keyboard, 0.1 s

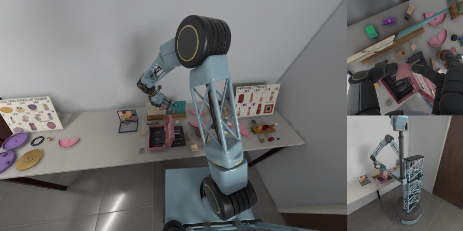R -84 683 643, 32 94 15, 88 -24 -40, 32, tips 0 -29 158, 30 106 171, 0 26 160, -30 106 170. Base. Camera 1703, 0 78 63, 100 0 0

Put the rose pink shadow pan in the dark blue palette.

> a27 f8 s6 e1 x15
